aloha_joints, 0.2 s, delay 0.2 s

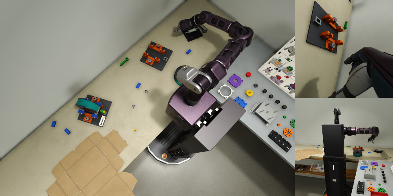R joints 26 93 -45 93 132 -38 -101, 443 -439 143, 45 -19 -87, 38 92 0, 52, tips 13 -5 104, 13 83 106, 5 37 62, -8 34 56, -18 33 50. Torso joints 692. Base. Camera -4 305 1305, 21 -20 -96, -70 -71 -1
[0.458, 1.622, -0.781, 1.618, 2.297, -0.670, -1.769, 0.65, 0.013, -0.005, 0.104, 0.013, 0.083, 0.106, 0.005, 0.037, 0.062, -0.008, 0.034, 0.056, -0.018, 0.033, 0.050, 0.692, 0.000, 0.000, 0.000]

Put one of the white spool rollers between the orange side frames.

[0.463, 1.507, -0.803, 1.197, 2.460, -0.942, -2.106, 0.65, 0.013, -0.005, 0.105, 0.013, 0.083, 0.106, 0.005, 0.037, 0.063, -0.008, 0.034, 0.056, -0.018, 0.033, 0.049, 0.692, 0.000, 0.000, 0.000]
